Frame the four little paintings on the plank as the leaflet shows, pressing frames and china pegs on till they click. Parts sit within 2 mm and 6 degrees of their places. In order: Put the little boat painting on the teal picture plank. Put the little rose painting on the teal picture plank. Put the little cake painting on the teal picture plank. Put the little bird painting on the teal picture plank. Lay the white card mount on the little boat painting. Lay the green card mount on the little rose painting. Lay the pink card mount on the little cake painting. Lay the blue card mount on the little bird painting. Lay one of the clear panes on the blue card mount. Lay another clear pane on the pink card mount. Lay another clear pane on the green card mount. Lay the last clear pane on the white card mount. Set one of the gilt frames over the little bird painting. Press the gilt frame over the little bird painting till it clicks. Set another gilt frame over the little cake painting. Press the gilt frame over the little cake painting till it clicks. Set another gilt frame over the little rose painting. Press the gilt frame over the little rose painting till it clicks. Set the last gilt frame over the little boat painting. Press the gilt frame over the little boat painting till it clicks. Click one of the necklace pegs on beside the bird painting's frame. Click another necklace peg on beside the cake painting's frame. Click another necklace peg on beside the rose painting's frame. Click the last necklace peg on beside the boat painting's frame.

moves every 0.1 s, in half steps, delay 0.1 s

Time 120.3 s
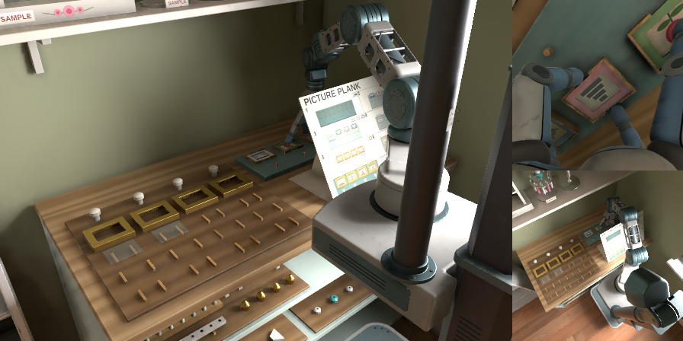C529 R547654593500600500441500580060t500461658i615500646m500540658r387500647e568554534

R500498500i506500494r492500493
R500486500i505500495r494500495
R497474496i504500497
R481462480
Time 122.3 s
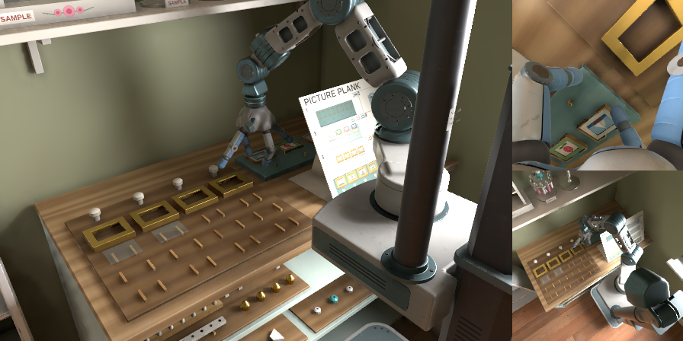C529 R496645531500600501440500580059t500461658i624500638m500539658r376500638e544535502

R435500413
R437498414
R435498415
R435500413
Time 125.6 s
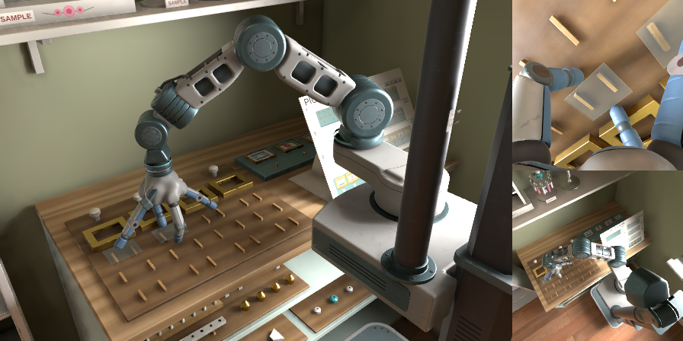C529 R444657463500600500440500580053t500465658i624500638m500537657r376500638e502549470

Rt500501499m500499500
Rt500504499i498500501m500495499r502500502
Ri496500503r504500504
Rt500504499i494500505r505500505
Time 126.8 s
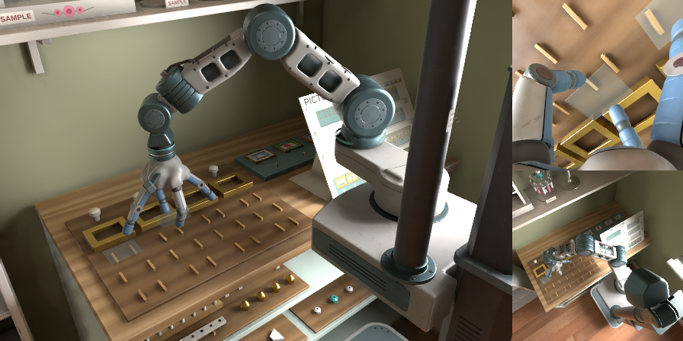C529 R447647468500600500440500580051t500466657i612500648m500537658r388500647e507545472

R558486586
R560496587
R560500587500502500500e552488545
R562500588e550492544
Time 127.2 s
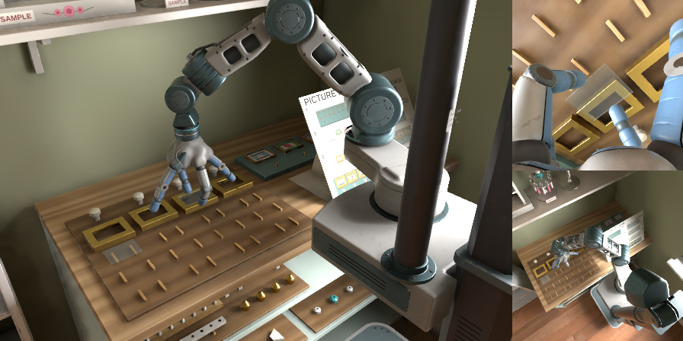C529 R460645486500600500440500580051t500466657i611500648m500537658r388500648e518539481

R562498588e549492541
R560500587
R560500587
R563500586
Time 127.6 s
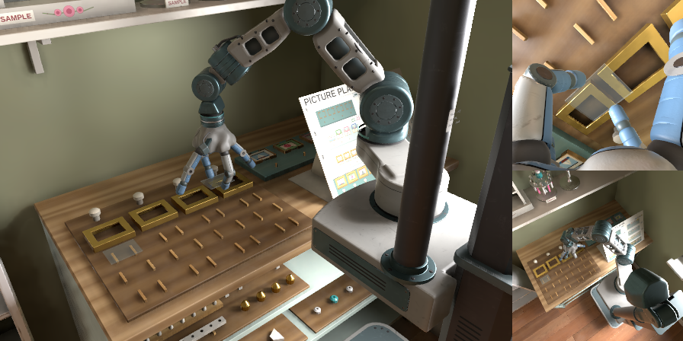C529 R473645504500600500441500580051t500466657i611500648m500537658r388500648e528537490

R561500585
R560500587
R559500589
R560500587t500502499m500494498
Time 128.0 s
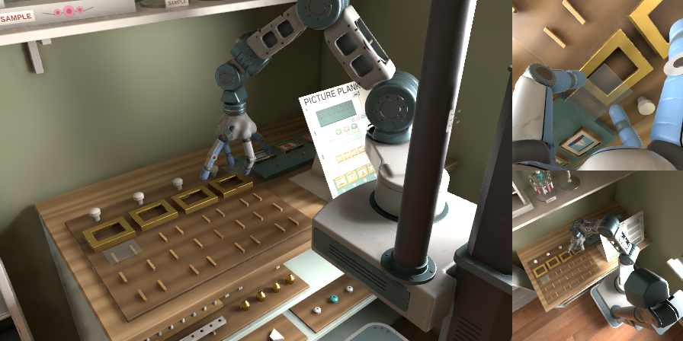C529 R486645523500600500441500580051t500466657i611500648m500537658r388500648e537536498

R561500585
R560500587
R560500587
R561500585
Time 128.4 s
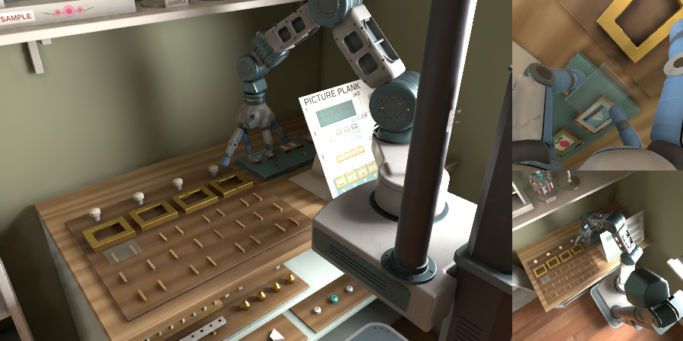C529 R499645542500600500441500580051t500466657i611500648m500536657r388500648e545537506

R561498585e537518538
R562500588
R562502588
R557506583
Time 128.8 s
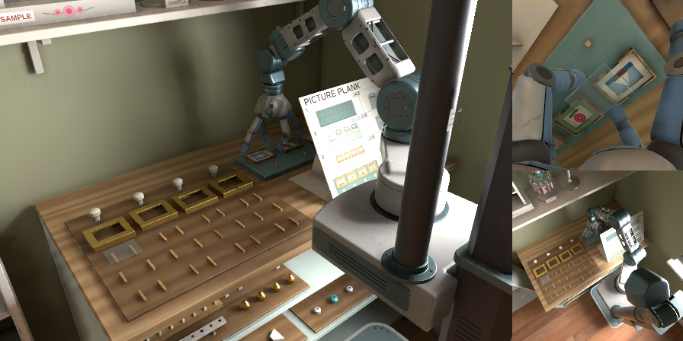C529 R514645563500600500441500580051t500466657i611500648m500536657r388500648e554541517

R553512574
R545518564
R526524539
R508526515
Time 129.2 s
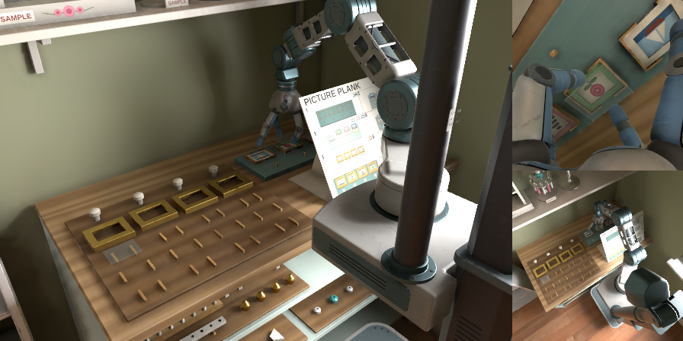C529 R523648575500600500441500581051t500466657i611500648m500536657r388500648e557545523

R501516503
R500506500
hold
hold
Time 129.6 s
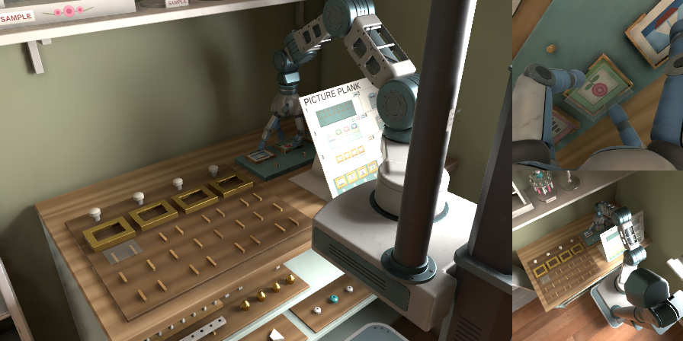C529 R523651576500600500441500581051t500466657i611500648m500536657r388500648e556547525

R501506498
R501514498
R501514498
R498510499
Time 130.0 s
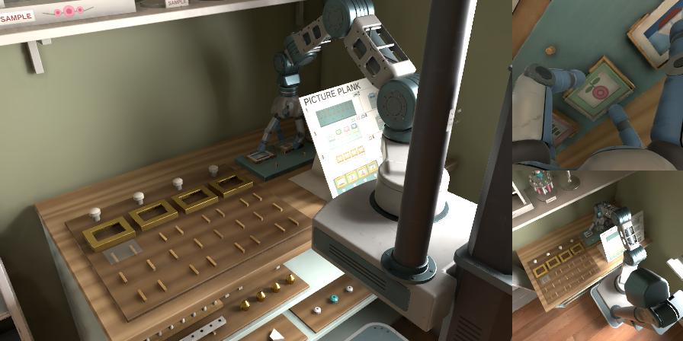C529 R523653576500600500441500581051t500466657i611500648m500536657r388500648e556547525

R498506499
R500504500
hold
hold
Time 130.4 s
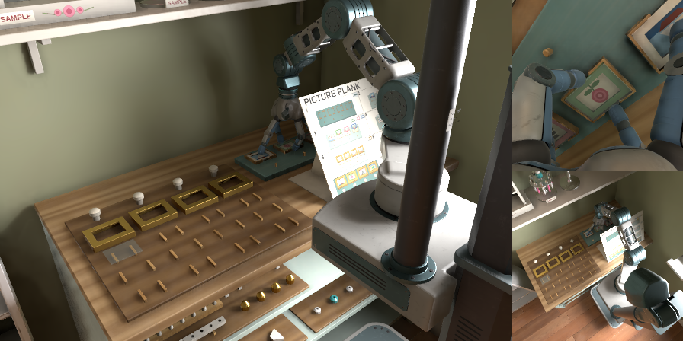C529 R523654576500600500441500581051t500466657i611500648m500536657r388500648e556548526

hold
R500500500500498500500
R501500498
hold
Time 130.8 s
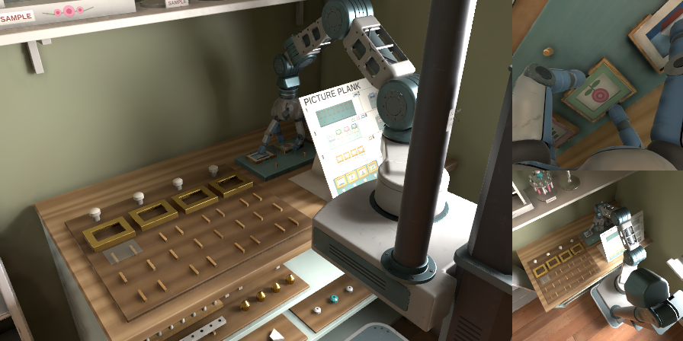C529 R523654576500600500440500580051t500466657i611500648m500536657r388500648e556548526

hold
hold
hold
R499498502
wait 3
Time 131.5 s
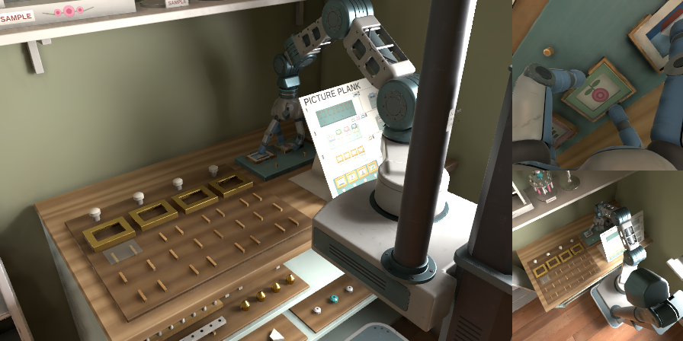C529 R523654576500600500440500580051t500466657i611500648m500536657r388500648e556548526

Rt500502500m500498499
Rt500499500m500499500
Rt500498500m500502500
Rt500497500m500503500
hold
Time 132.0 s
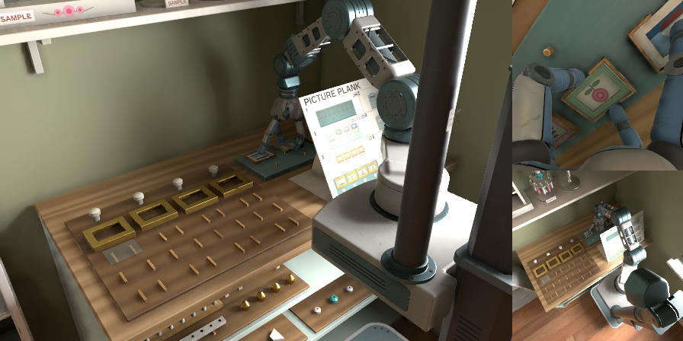C529 R523654576500600500440500580054t500464657i611500648m500537657r388500648e556548526

Rt500498500i504500497m500501500r496500497
R500494500i508500494r492500494
R498482499i510500493r491500493
R491468487i508500494r492500494
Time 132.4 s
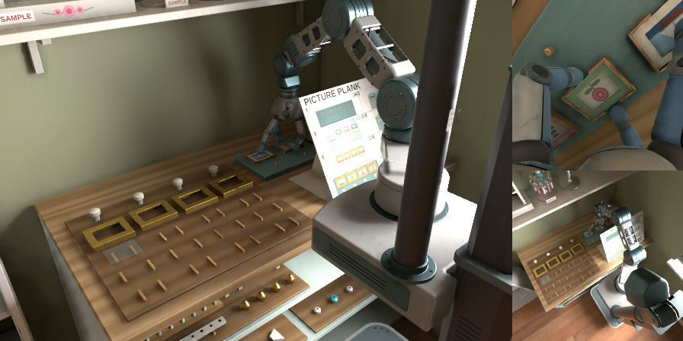C529 R523653576500600500440500580058t500462658i616500644m500539657r383500644e556548525

R475458468i505500495r495500495
R457464446i503500497
R442478427
R435490418r499500499
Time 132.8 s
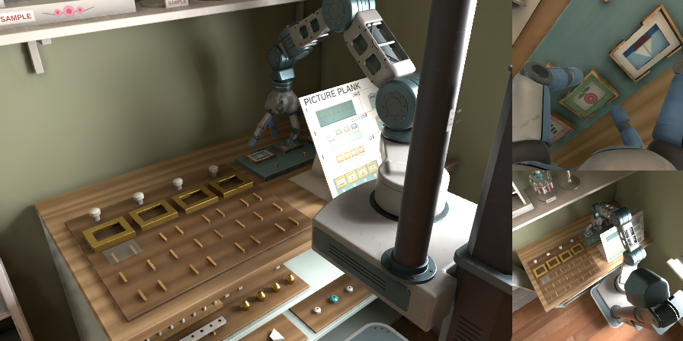C529 R517645568500600501440499580058t500461658i623500639m500539657r377500639e555543520

R434496412e470488461
R433500414
R435500415
R433500414
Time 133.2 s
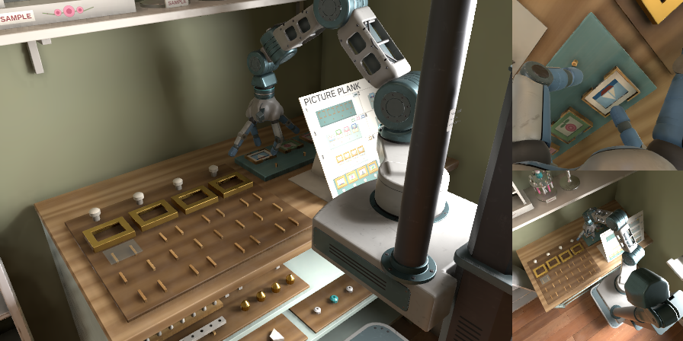C529 R503645549500600501440499580058t500461658i624500638m500539657r376500638e549539511

R433500414
R435500415
R435500415
R433500414
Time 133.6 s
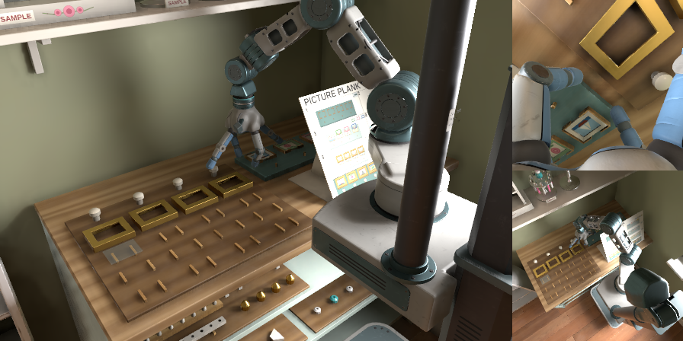C529 R488645531500600501440500580058t500461658i624500638m500539657r376500638e540537503

R433500414
R433500414e462508464
R434500417
R435500418
